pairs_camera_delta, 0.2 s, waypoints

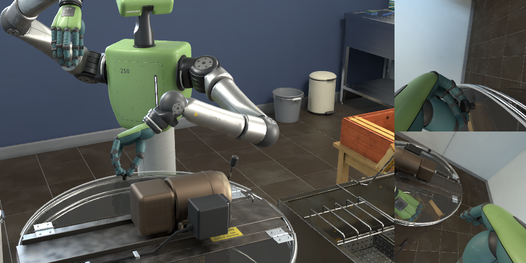R -327 -203 1470, 2 93 36, 1 36 -93, 96, tips 15 -12 123, 21 106 124, 4 106 125, -13 107 122, -28 104 102. L -193 107 1452, -15 97 -18, 97 11 -19, 8, tips 14 -35 124, 22 -67 126, 4 -49 123, -12 -52 122, -28 -55 109. Camera 1737, -2 -93 -36

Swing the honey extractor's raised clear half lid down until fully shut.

R: position x=+0 y=-1 z=+1 | L: position x=+0 y=-1 z=+3 rotation rx=+0.2 ry=+0.2 rz=-0.4 grip=-8 thumb thumb_x=+4 thumb_y=-19 thumb_z=-7 index index_x=-1 index_y=+18 index_z=-6 middle middle_x=+0 middle_y=-1 middle_z=+2 ring ring_x=+0 ring_y=+0 ring_z=+0 little little_x=+0 little_y=+0 little_z=+0
